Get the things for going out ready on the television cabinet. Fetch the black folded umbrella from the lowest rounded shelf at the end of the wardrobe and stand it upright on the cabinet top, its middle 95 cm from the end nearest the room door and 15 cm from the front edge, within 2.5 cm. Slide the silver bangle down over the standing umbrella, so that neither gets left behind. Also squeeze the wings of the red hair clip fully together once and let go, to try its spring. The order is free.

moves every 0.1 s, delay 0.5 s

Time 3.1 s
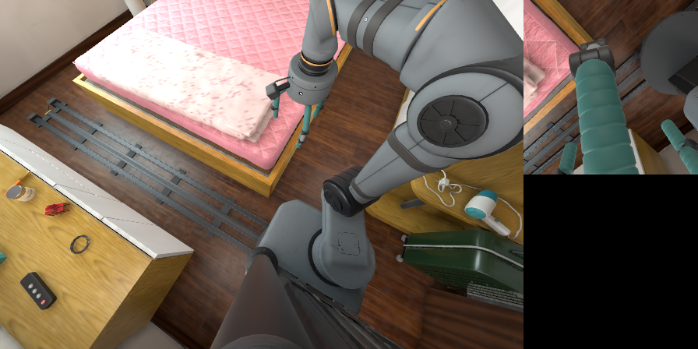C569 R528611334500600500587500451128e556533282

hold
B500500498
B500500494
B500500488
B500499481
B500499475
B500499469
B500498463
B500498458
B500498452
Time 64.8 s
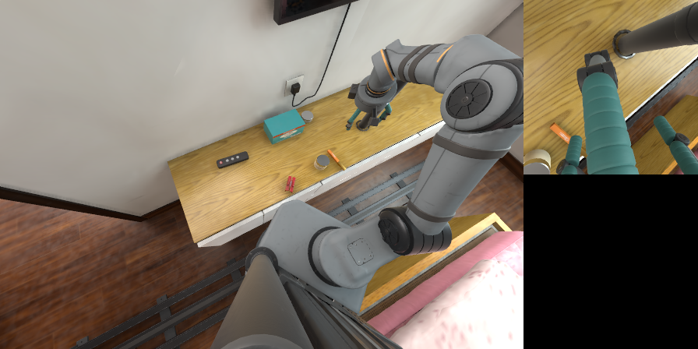C569 R601641366530593522574463556111e584546297

hold
hold
hold
hold
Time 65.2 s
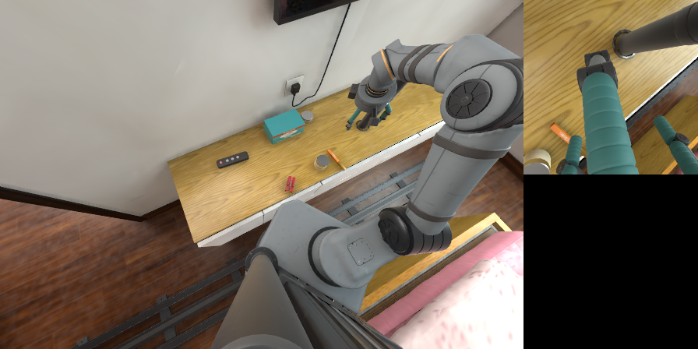C569 R601641366530593522574463556111e584546297

hold
hold
hold
hold
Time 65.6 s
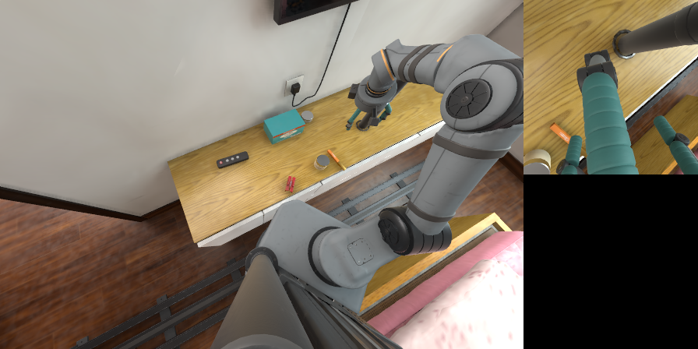C569 R601641366530593522574463556111e584546297

done
